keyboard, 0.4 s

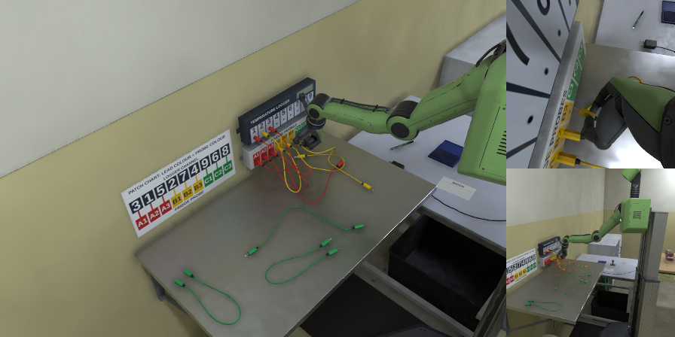R 85 962 1242, -67 74 -2, 65 60 47, 1, tips 20 36 106, 18 57 108, 7 46 62, -10 44 56. Base. Camera 1030, -5 65 76, 100 8 0

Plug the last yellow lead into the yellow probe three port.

> a2 r4 w2 x1 thumb -2 -11 8 index -3 9 9 middle 0 0 -1
